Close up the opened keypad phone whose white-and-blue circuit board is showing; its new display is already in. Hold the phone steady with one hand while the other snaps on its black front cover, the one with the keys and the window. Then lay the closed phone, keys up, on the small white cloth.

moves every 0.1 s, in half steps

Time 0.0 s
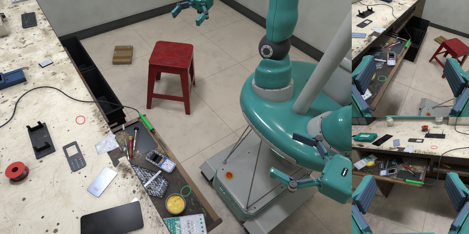C551 R507608446441525423422507562096e581546453 L557609312426521564563487577096e645554311

R500498500 L500498500
R495500493 L498502502
R487504483 L490508506498500498500
R474512470502498498500 L481518510497500497500
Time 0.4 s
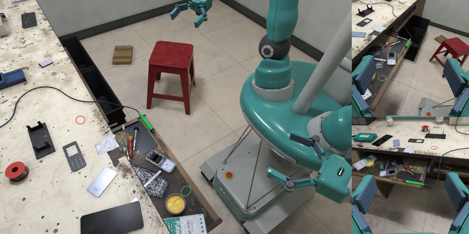C551 R505609443441526423422507562096e581546454 L556611313426522564563487577096e645554311

R459518454505498497500 L474528515495498497500
R448522439507498497500 L465538519493498494500
R442526430507498497500 L456546523492498492500
R439530425507498497500 L451550526490498492500
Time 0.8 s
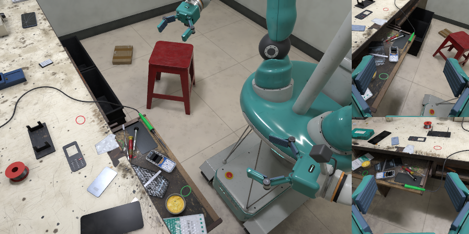C551 R493615429444531423420506560096e577548458 L547620318427529561561488578096e639556309

R437530424507498497500 L449552527490496492500
R437528426507498497500 L449554527490496492500
R437528426507498497500 L449556527490498492500
R437528424507498497500 L449554525490498492500
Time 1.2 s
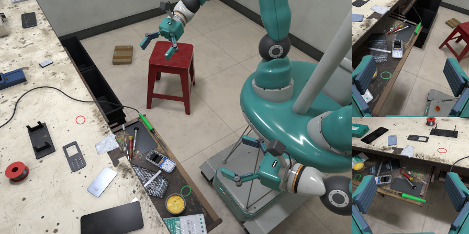C551 R479622412447536423419505559096e565551460 L535633324428539558559491580096e628559306

R437528424507500497500 L449552525490496492500
R437528424507500497500 L449552527490496492500
R437528424507498497500 L451554528490496492500
R437528426507498497500 L449554525492496492500
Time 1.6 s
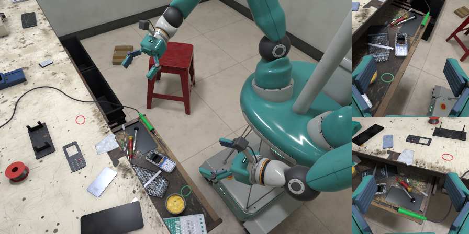C551 R465629395449541425418504558096e550557456 L524646330430548553557493582096e615564306

R437528426504498499500 L449554525492498492500
R437528424504498499500 L451554528490498492500
R437528424507498497500 L451552528490496492500
R437528426507498497500 L449552527489496493500
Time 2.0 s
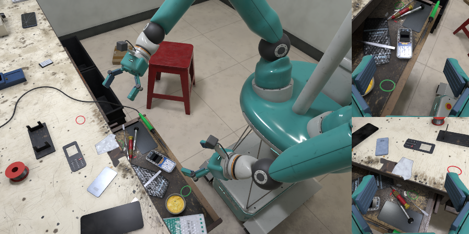C551 R451636378451546426417503556096e535566447 L512658336432556548555495584096e601571308

R435528426507498497500 L449552527489498493500
R435528426507498497500 L451552528490498492500
R437526424506498499500 L451550526490496492500
R437526424504498499500 L456544523491496494500
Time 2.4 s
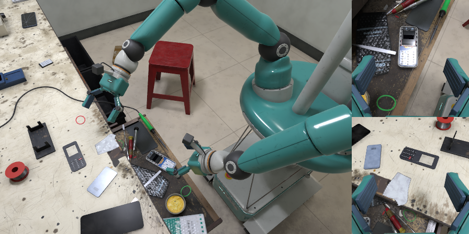C551 R438643361454550427416502554096e523578434 L501670342435564542553498585096e588579314

R435528426505498497500 L465536519493498494500
R438526429507498497500 L475528513495498497500
R445522436 L481518510497498497500
R458516452504500499500 L490508506
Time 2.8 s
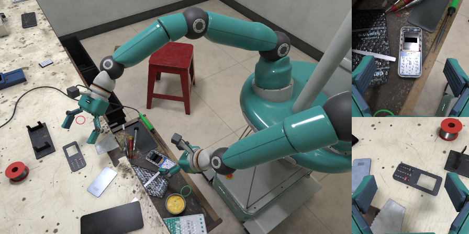C551 R425649346457554428415502552096e514597419 L495677344437567539552500585096e581584317

R471512467
R483504484 L500496500
hold
hold
